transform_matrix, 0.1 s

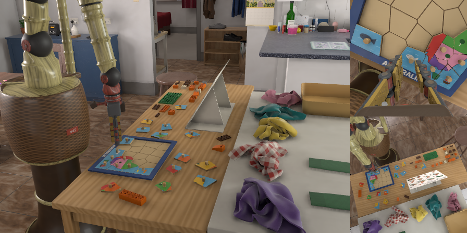R 416 71 73, 0 0 -100, 79 -61 0, 25. Base. Camera 1470 -808 725, -59 71 -38, 78 63 -3
matrix: 0.613 0.790 -0.001 0.416 0.790 -0.613 -0.002 0.071 -0.003 0.000 -1.000 0.073; gripper: 0.025
base: 0.000 0.000 0.000

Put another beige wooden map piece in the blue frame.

matrix: 0.647 0.763 -0.002 0.405 0.763 -0.647 -0.003 0.107 -0.003 0.001 -1.000 0.085
